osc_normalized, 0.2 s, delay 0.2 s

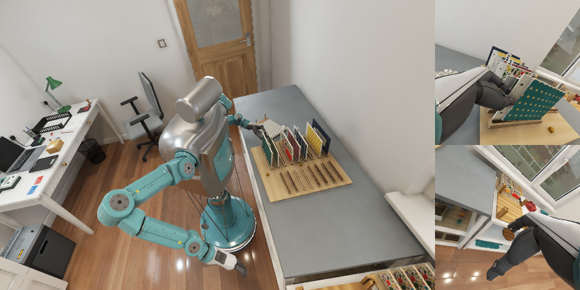R 323 -467 163, 0 0 -100, 100 0 0, 96, tips 15 -12 123, 21 106 124, 4 106 125. L 253 328 114, 52 -77 -36, -83 -55 -2, 0, tips 15 -42 124, 21 -53 125, 1 -53 125. Base. Camera 549 -661 1076, -40 61 -68, 91 37 -20

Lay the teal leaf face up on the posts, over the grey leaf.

[0.000, 0.000, 0.000, 0.000, 0.000, 0.000, -1.00, 0.000, 0.000, 0.000, 0.000, 0.000, 0.000, 0.000, 0.000, 0.000, -0.005, 0.086, 0.129, -0.091, 0.048, -0.022, 0.99, 0.000, 0.000, 0.000, 0.000, 0.000, 0.000, 0.000, 0.000, 0.000, 0.000, 0.000, 0.000]
